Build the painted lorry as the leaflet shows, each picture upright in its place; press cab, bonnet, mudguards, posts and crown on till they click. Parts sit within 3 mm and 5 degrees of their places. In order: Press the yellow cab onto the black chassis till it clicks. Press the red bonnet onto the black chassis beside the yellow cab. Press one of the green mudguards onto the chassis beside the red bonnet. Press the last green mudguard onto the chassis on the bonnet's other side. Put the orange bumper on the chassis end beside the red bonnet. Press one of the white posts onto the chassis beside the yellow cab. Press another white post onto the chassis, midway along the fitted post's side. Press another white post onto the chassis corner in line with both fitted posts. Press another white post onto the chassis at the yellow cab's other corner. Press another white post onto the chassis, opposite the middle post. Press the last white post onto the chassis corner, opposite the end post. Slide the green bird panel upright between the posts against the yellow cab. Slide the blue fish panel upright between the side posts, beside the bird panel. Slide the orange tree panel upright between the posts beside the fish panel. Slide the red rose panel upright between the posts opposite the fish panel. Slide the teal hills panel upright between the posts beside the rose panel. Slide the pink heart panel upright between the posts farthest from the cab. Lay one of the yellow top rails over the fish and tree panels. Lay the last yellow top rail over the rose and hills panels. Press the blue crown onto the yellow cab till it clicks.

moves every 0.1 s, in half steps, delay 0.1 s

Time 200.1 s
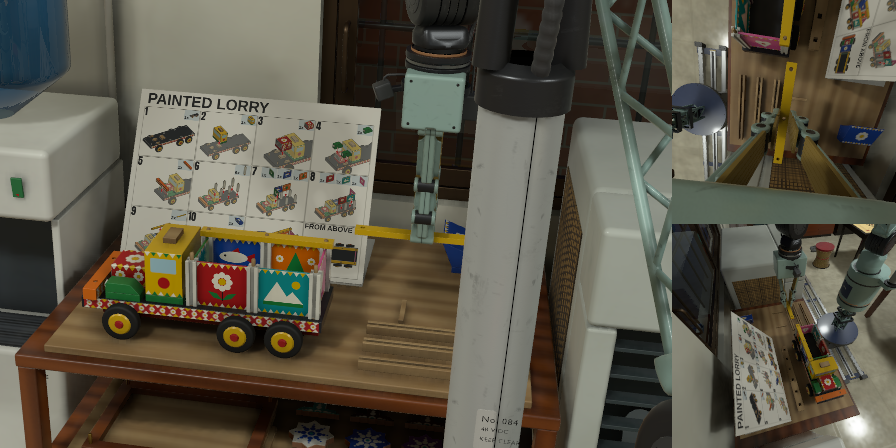C524 R535642578500600501515499599017e559484489

R395478472
R395492470
R393502469
R393508469
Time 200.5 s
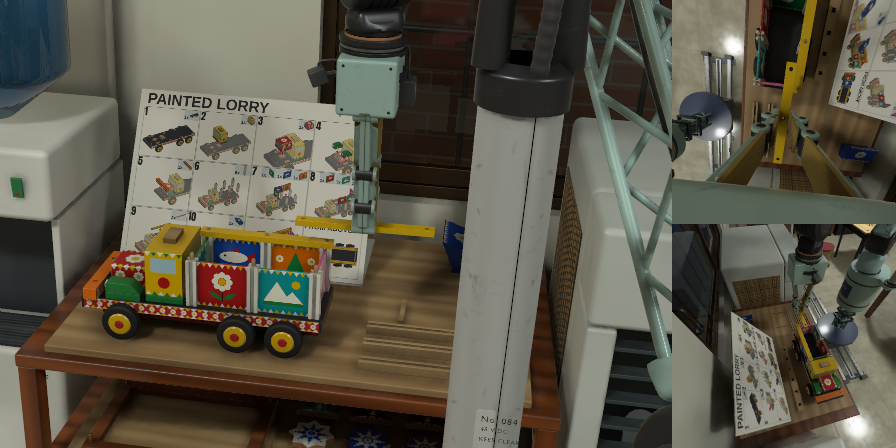C524 R513638571501600501516499599017e548482483

R393512471
R397516472
R403518471
R419518475
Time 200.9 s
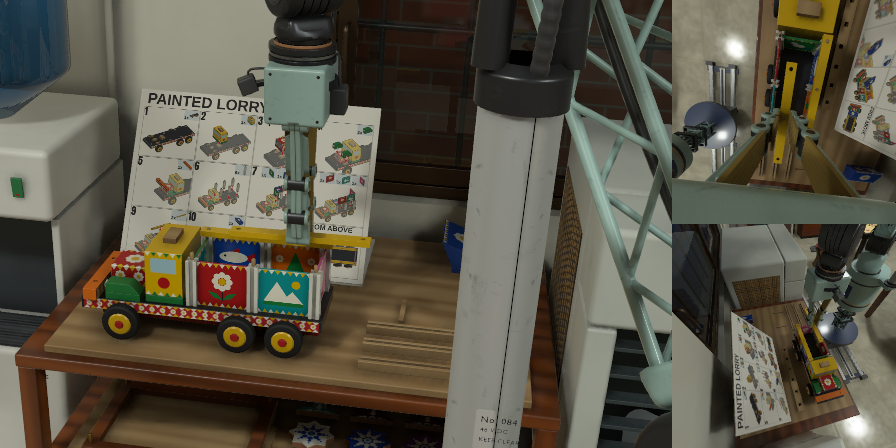C524 R490640565501600500516499599017e536485481

R436512482
R457508487
R477506492
R490504496
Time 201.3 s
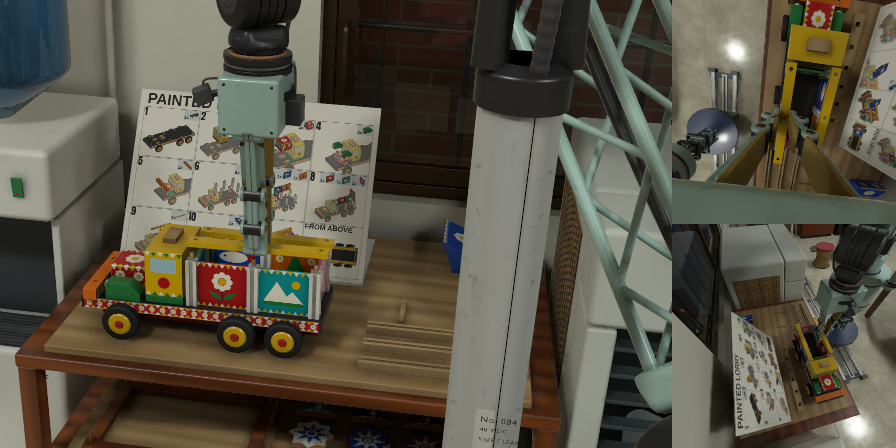C524 R477643561501600500515499599017e528488481

R496500499
R498500500
hold
hold
